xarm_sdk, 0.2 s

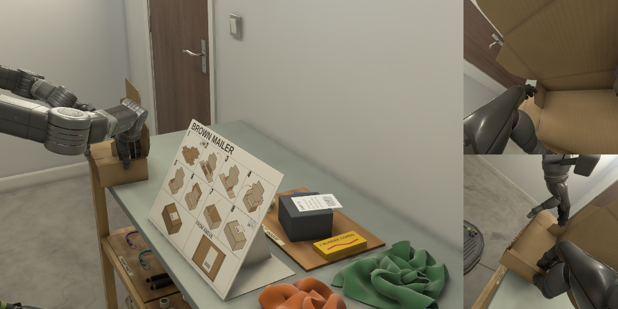R 479 -114 881, 1 -1 -100, 9 100 -1, 3, tips 16 33 122, 21 50 125, 5 51 123, -13 51 120, -27 51 109. L 457 62 886, 9 -6 -99, -87 -49 -5, 96, tips 15 25 116, 21 -120 116, 4 -119 118, -13 -120 114, -28 -116 93. Base. Camera 50 -1635 1571, 43 81 -39, 88 -47 -1
right.set_servo_cartesian([478.8, -113.8, 881.4, -179.7, 0.8, 174.8])
right.set_gripper_position(25)
right.move_thumb(16.0, 32.7, 122.1)
right.move_index(20.5, 50.1, 124.6)
right.move_middle(4.8, 50.9, 122.5)
right.move_ring(-12.6, 51.0, 120.2)
right.move_little(-27.3, 50.6, 109.2)
left.set_servo_cartesian([457.2, 62.4, 885.7, -176.9, -5.6, -60.6])
left.set_gripper_position(850)
left.move_thumb(15.2, 25.3, 115.6)
left.move_index(21.5, -120.0, 115.7)
left.move_middle(4.4, -119.5, 117.6)
left.move_ring(-12.6, -119.9, 113.5)
left.move_little(-28.4, -116.2, 93.2)
base.move(0.0, 0.0, 0.0)

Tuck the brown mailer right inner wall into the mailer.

right.set_servo_cartesian([475.7, -120.1, 861.3, -178.1, 0.0, 175.3])
right.set_gripper_position(0)
right.move_thumb(18.9, 60.0, 110.4)
right.move_index(19.4, 33.8, 116.7)
right.move_middle(4.9, 46.3, 120.6)
right.move_ring(-12.3, 49.0, 119.4)
right.move_little(-27.4, 50.3, 109.6)
left.set_servo_cartesian([455.0, 62.4, 878.1, -179.2, -4.9, -60.3])
left.move_thumb(15.5, 25.2, 116.0)
left.move_index(20.5, -104.0, 121.7)
left.move_middle(4.3, -119.6, 117.6)
left.move_little(-28.4, -116.4, 93.4)
